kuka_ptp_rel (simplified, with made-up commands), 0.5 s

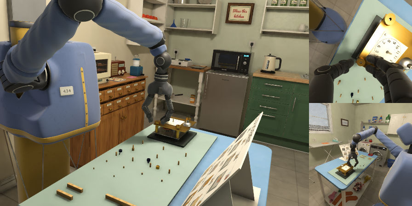R joints 122 10 -100 115 -72 27 161, 566 129 104, 0 0 -100, 81 58 0, 32, tips 0 -29 177, 15 25 178, -15 26 178. Torso joints 454. Base. Camera 1141 -782 472, -53 81 -26, 82 57 8

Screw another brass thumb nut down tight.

PTP_REL {A1 4.63, A2 -0.77, A3 -2.79, A4 -0.93, A5 3.70, A6 3.45, A7 -4.98}
GRIP(29.8)
SET_thumb({thumb_x 0.0, thumb_y 1.1, thumb_z 0.3})
